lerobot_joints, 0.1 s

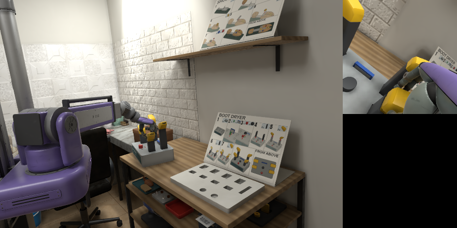R joints -59 86 57 -41 -62 66, 462 488 172, 14 1 -99, 99 8 14, 36, tips 14 19 122, 24 70 123, 6 70 123, -8 28 64, -17 31 57. Torso joints 698. Camera 237 -778 529, 27 94 -19, 95 -29 -9
{"j1.pos": -59.1, "j2.pos": 85.6, "j3.pos": 57.1, "j4.pos": -40.6, "j5.pos": -62.2, "j6.pos": 66.2, "grip.pos": 38, "thumb_x.pos": 14.4, "thumb_y.pos": 19.3, "thumb_z.pos": 121.8, "index_x.pos": 23.8, "index_y.pos": 70.0, "index_z.pos": 122.8, "middle_x.pos": 6.3, "middle_y.pos": 69.8, "middle_z.pos": 123.2, "ring_x.pos": -7.6, "ring_y.pos": 28.5, "ring_z.pos": 64.3, "little_x.pos": -17.0, "little_y.pos": 30.9, "little_z.pos": 56.8, "t1.pos": 697.5}

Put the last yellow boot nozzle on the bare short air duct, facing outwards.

{"j1.pos": -59.1, "j2.pos": 84.4, "j3.pos": 58.0, "j4.pos": -41.0, "j5.pos": -61.4, "j6.pos": 67.1, "grip.pos": 22, "thumb_x.pos": 16.4, "thumb_y.pos": 35.3, "thumb_z.pos": 118.8, "index_x.pos": 23.4, "index_y.pos": 63.1, "index_z.pos": 121.6, "middle_x.pos": 6.0, "middle_y.pos": 61.5, "middle_z.pos": 120.7, "ring_x.pos": -7.9, "ring_y.pos": 28.5, "ring_z.pos": 63.5, "little_x.pos": -16.4, "little_y.pos": 31.0, "little_z.pos": 57.6, "t1.pos": 697.5}
